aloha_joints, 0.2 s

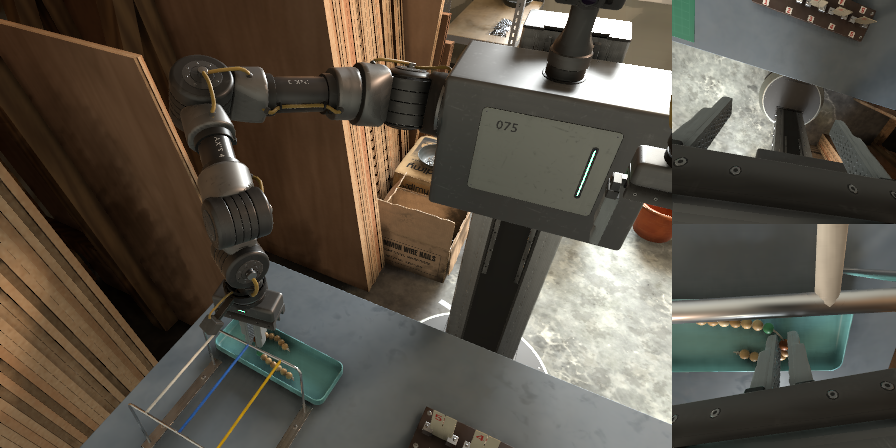R joints 109 49 -125 108 -67 6 140, 488 -380 30, 0 0 -100, 10 -99 0, 10. L joints 148 25 -101 122 -72 52 -169, 358 148 356, 0 0 -100, 0 -100 0, 110. Torso joints 667. Base. Camera 913 -18 785, -68 -32 -67, -41 91 -1
[2.586, 0.430, -1.757, 2.122, -1.253, 0.909, -2.955, 1.00, 1.903, 0.860, -2.178, 1.882, -1.170, 0.097, 2.446, 0.09, 0.667, 0.000, 0.000, 0.000]

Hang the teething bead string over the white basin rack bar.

[2.589, 0.429, -1.758, 2.120, -1.255, 0.912, -2.958, 1.00, 2.013, 0.863, -2.185, 1.909, -1.222, 0.177, 2.372, 0.00, 0.666, 0.000, 0.000, 0.000]
